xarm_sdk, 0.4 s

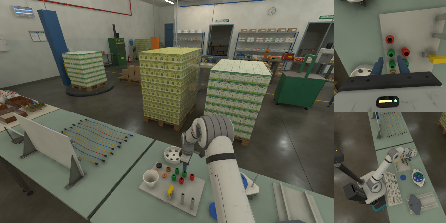R 649 143 104, 0 0 -100, -95 30 0, 40. Base. Camera 14 165 838, 87 14 -48, 16 -99 0
arm.set_servo_cartesian([649.0, 143.4, 104.2, -180.0, -0.2, -107.3])
arm.set_gripper_position(307)
base.move(0.0, 0.0, 0.0)

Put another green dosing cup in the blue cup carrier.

arm.set_servo_cartesian([648.3, 149.9, 76.1, -180.0, 0.2, -107.2])
base.move(-0.1, 0.0, 0.0)
